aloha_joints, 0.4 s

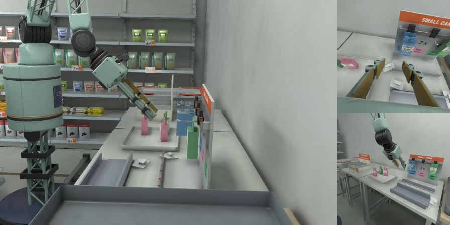R joints 53 50 114 111 37 21, 687 -569 198, 71 -2 -70, -1 -100 1, 68. Torso joints 222. Base. Camera 779 -1723 458, -2 97 -22, 100 2 2
[0.933, 0.870, 1.986, 1.942, 0.646, 0.361, 0.38, 0.222, 0.000, 0.000, 0.000]

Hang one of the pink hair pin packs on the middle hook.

[0.924, 0.867, 2.188, 2.131, 0.733, 0.106, 0.38, 0.222, 0.000, 0.000, 0.000]
